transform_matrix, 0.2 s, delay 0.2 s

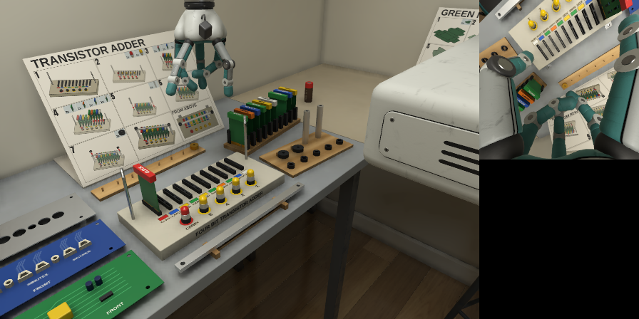R 621 47 203, -5 8 -100, 100 6 -4, 61, tips 0 -74 146, 111 -36 130, 12 17 147, -12 17 147, 16 5 117. Base. Camera 29 490 441, 64 -58 -50, -69 -72 -4
matrix: -0.058 0.997 -0.045 0.621 0.995 0.061 0.084 0.047 0.086 -0.040 -0.995 0.203; gripper: 0.061; thumb: 0.000 -0.074 0.146; index: 0.111 -0.036 0.130; middle: 0.012 0.017 0.147; ring: -0.012 0.017 0.147; little: 0.016 0.005 0.117
base: 0.000 0.000 0.000

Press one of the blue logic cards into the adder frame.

matrix: -0.092 0.996 -0.020 0.645 0.992 0.093 0.083 -0.051 0.084 -0.012 -0.996 0.193; index: 0.112 -0.036 0.129; middle: 0.012 0.016 0.147; little: 0.016 0.005 0.116
